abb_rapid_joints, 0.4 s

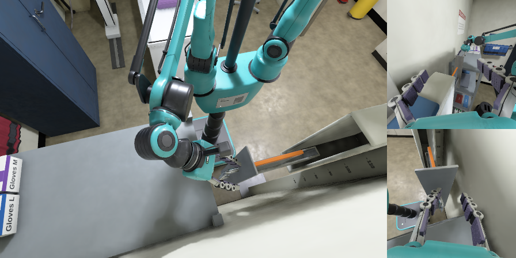R joints 29 10 109 48 93 88, 524 -231 122, 32 67 -67, 91 -42 0, 50. L joints 44 4 106 86 114 103, 437 242 296, 33 -94 -7, -90 -34 26, 116. Torso joints 506. Camera 569 -372 626, -37 13 -92, 26 97 3
T_ROB_R: MoveAbsJ [28.7,9.8,109.2,48.1,92.6,87.5], vmax, fine, tool0;
T_ROB_R: g_MoveTo 50.4;
T_ROB_L: MoveAbsJ [43.5,4.3,106.0,85.7,113.9,103.1], vmax, fine, tool0;
T_ROB_L: g_MoveTo 116.0;
Set_torso [506.0];

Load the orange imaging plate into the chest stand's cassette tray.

T_ROB_R: MoveAbsJ [26.4,8.3,109.3,48.1,90.9,89.1], vmax, fine, tool0;
